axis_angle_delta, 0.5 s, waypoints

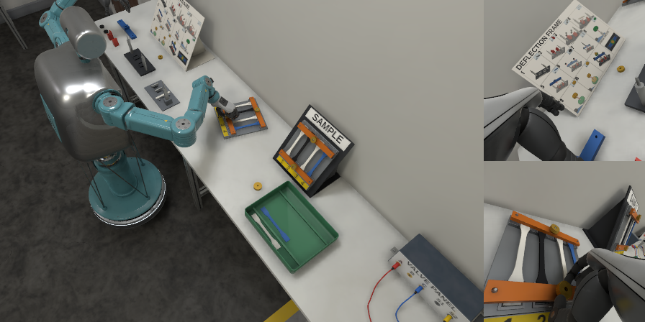R 545 -371 30, 0 1 -100, 57 -82 -1, 11, tips 17 29 106, 18 64 107, 6 45 62. L 428 503 172, 0 0 -100, -94 33 0, 96, tips 15 12 123, 21 -106 124, 4 -106 125. Base. Camera -34 -1287 1281, 32 45 -83, 81 -59 0

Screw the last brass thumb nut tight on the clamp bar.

right position: 0.2 0.0 0.0; rotation: -0.05 0.01 1.00 13.2; gripper: 1.6; thumb: 0.0 -0.3 0.0; index: 0.0 0.4 -0.1; middle: 0.0 -0.1 0.1
left position: 0.0 0.0 0.0; rotation: -0.35 0.08 -0.93 0.5
base: 0.0 -0.1 0.0
